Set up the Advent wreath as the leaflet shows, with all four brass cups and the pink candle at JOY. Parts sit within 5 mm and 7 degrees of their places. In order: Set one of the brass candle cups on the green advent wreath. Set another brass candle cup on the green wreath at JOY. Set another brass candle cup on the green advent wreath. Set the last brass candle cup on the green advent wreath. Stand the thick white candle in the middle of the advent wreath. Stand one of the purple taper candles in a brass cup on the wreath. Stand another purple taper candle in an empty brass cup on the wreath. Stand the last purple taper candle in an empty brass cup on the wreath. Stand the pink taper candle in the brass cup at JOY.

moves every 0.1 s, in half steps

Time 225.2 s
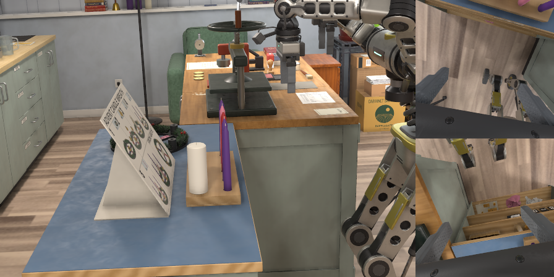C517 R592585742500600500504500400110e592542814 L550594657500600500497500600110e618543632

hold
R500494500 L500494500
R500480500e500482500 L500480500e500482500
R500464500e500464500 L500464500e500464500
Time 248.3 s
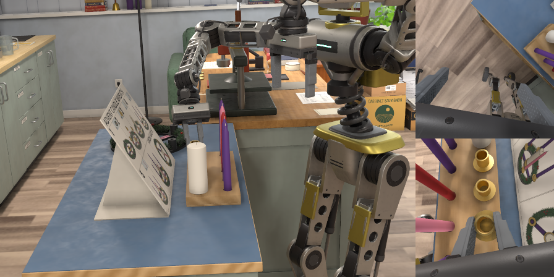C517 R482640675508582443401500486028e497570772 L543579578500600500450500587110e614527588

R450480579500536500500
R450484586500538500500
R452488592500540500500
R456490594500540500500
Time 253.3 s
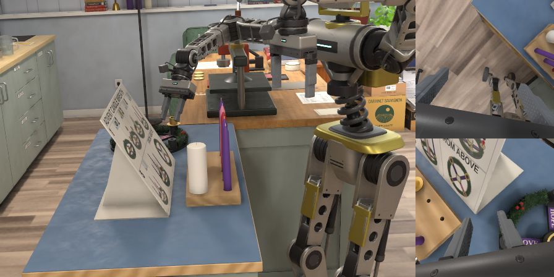C517 R462630712473582449412500547041e516570799 L543579578500600500450500587110e614527587

R527506389500464500500e436486432
R533510390500464500500e440488425
R536510390500464500500
R538510393500464500500
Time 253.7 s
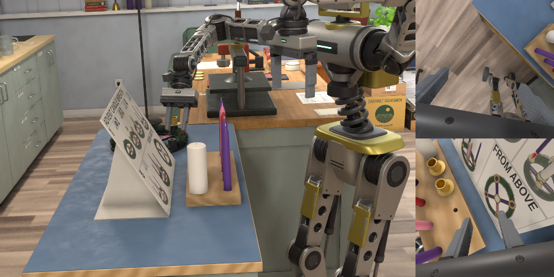C517 R469632688488582444402500522041e502567783 L543579578500600500450500587110e614527588

R542514395500464500500
R545516396498464501500
R549520398498464501500
R550524407500466500500
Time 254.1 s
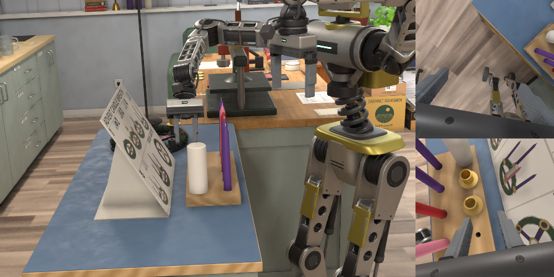C517 R478636666503582443400500495041e494569764 L543579578500600500450500587110e614527588

R543528429500472500500
R530528452499478498500e492518450
R516518477
R504506492498496501500
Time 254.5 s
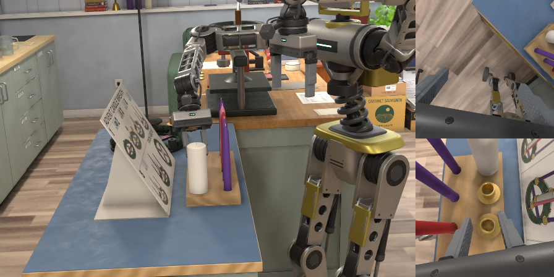C517 R485641654513582444402501479041e492573752 L543578578500600500451500587110e615526587

hold
hold
hold
hold
R498518501
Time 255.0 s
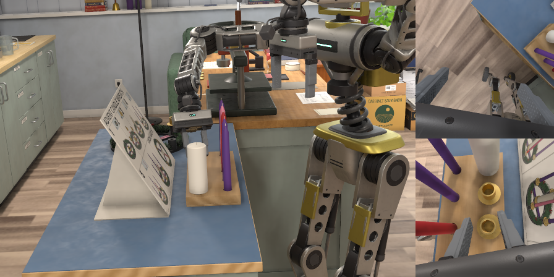C517 R485641654512582444402500478041e492573752 L543579578500600500450500587110e615526587

R498538501
R501548502
R500544500
R500528500
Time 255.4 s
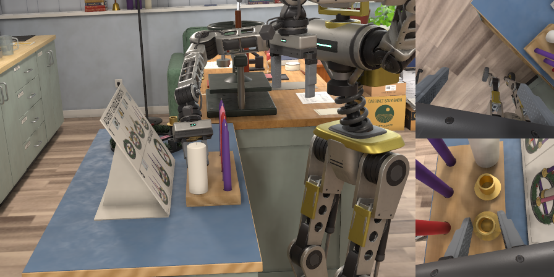C517 R485650654512582444402500478041e492578751 L543579578500600500450500587110e615526587

hold
hold
R500500500500500500460
hold
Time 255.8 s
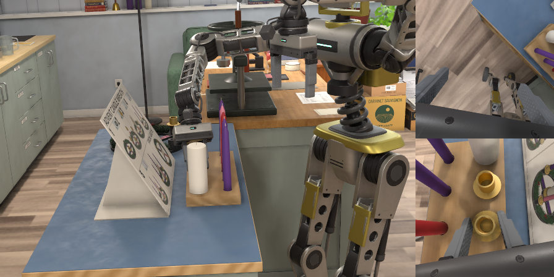C517 R485651654512582444402500478035e492579751 L543579578500600500450500587110e615526587

hold
hold
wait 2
R500482500
R498462501
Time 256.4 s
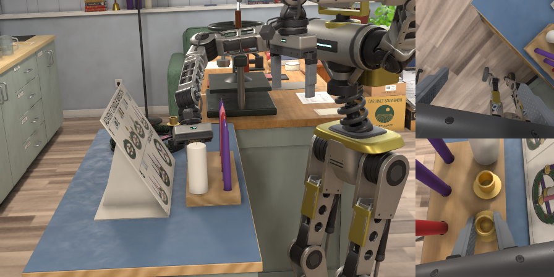C517 R485650654513582444402500478027e492578751 L543579578500600500450500587110e615526587

R498448504500504500500
R496446512500506500500
R485440535500512500500
R475436559500518500500
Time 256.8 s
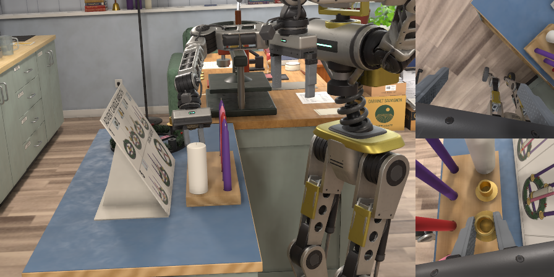C517 R484638658509582443401500483027e492572756 L543579578500600500450500587110e615526587

R465436573500522500500
R460438576500524500500e524468573
R454438578502524499500e530470574
R453440579502524499500e531478566
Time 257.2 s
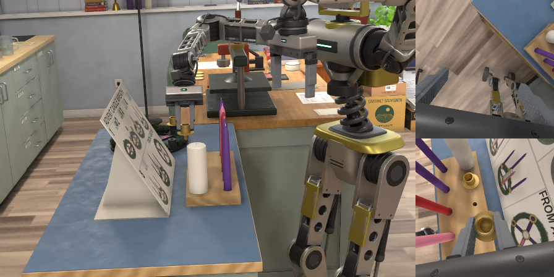C517 R475625674500582443400500500027e497565773 L543579578500600500450500587110e614527587

R447444578500524500500
R444448578500524500500
R439450577500524500500
R435452575500524500500
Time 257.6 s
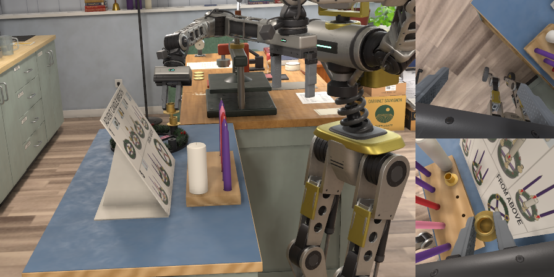C517 R464613691489582444402500518027e504563785 L543579578500600500450500587110e614527588

R430456575500524500500
R426460576500524500500
R422470574500524500500e512490514
R418480571500524500500e501494502
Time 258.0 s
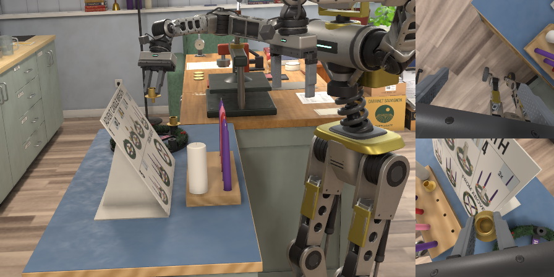C517 R448605707480582446406501535027e508563790 L543579578500600500450500587110e614527588

R413494568501526502500e498498497
R414512565501526502500
R417536555501524502500
R425558547500524500500
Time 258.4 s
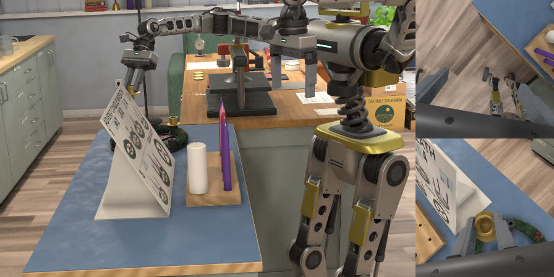C517 R430607720470582451414500552027e506563788 L543579578500600500450500587110e614527588

R439580535500524500500
R454594525501524502500
R469602514501524502500
R480600509500524500500
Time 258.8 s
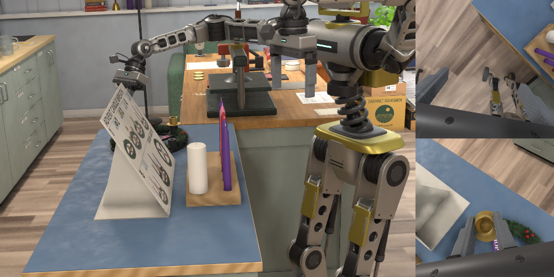C517 R419626726462582457425500566027e503568783 L543579578500600500450500587110e615527588

R489584505500520500500
R497562502500514500500
R500532500
hold
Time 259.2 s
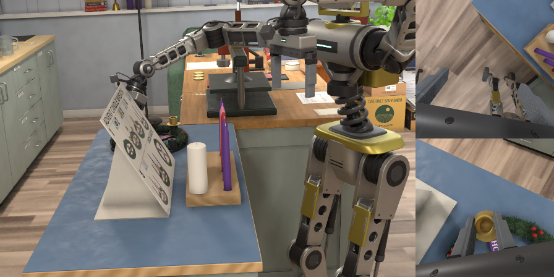C517 R418639727458582461432500574027e501573781 L543579578500600500450500587110e615527588

hold
hold
R502516499e497498495
R500534500
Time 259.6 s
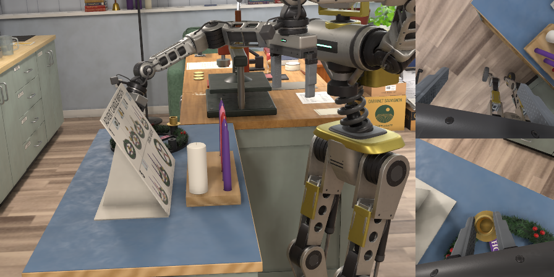C517 R418642727458582461432500574027e501572781 L543579578500600500450500587110e614527588

R500540500
R500538500
R500522500
hold
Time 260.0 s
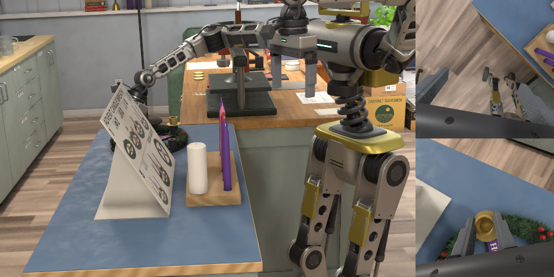C517 R418647727458582461432500574028e500575779 L543579578500600500450500587110e614527588

hold
R500504500500500500500
hold
hold
R500504500500500500513
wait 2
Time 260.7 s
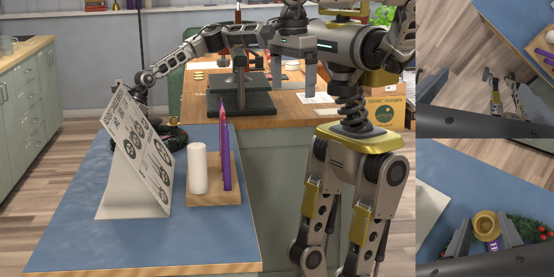C517 R418648727458582461432500574040e500575779 L543579578500600500450500587110e615527587

hold
hold
hold
R500480500
R504458499
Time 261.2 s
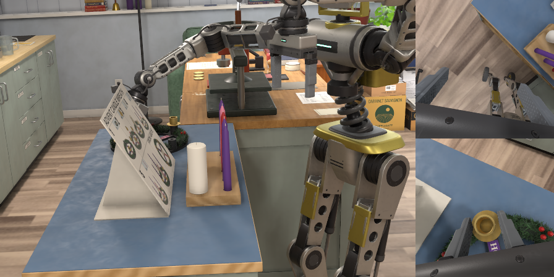C517 R418647727458582461432500574040e500575779 L543579578500600500450500587110e615527587

R517448496500496500500
R535454490500488500500
R561456479500480500500
R582456467500476500500
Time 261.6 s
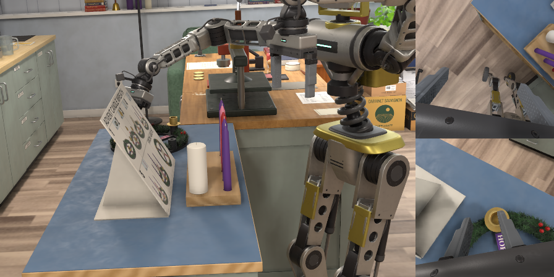C517 R425636725461582458427500568040e504570786 L543579578500600500450500587110e614527588

R592458458500474500500
R593460452500472500500
R592462446499472498500
R590464440501472497500
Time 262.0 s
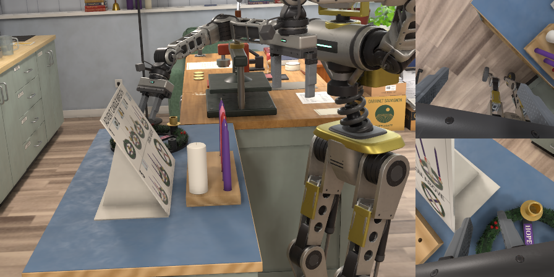C517 R445628715469582451415500552040e510569793 L543579578500600500450500587110e614527588

R585466433502472499500e502484499
R582468429500472500500
R577468422499472498500
R573472420499472498500
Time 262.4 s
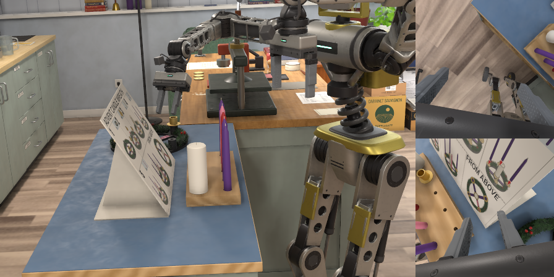C517 R462620700480582446406500534040e509566792 L543579578500600500450500587110e614527588

R567474414499472498500
R561478409500472500500
R555482404500472500500
R551488401500472500500
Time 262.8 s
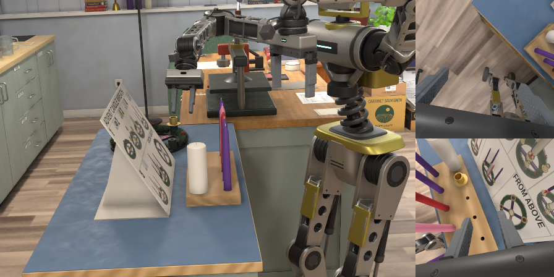C517 R476616681492582443401500514040e502562780 L543579578500600500450500587110e614527588

R542496400499472498500e462484417
R536502397499472498500e464490406
R527512396500472500500e468502398
R521526398500472500500e475512398
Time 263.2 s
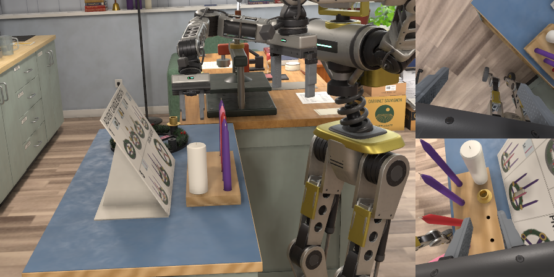C517 R484616659504582443400500493040e494560760 L543579578500600500450500587110e614527588

R513542403498474501500e482528400
R506556413498474501500
R502574433500474500500
R500586454500474500500
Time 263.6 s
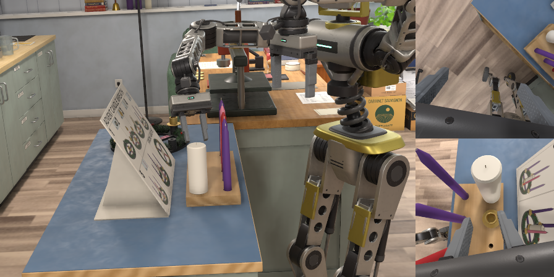C517 R486628640516582445404501473040e491569740 L543579578500600500450500587110e614527588

R500580476498478501500
R500562490498484501500
R499532498
hold
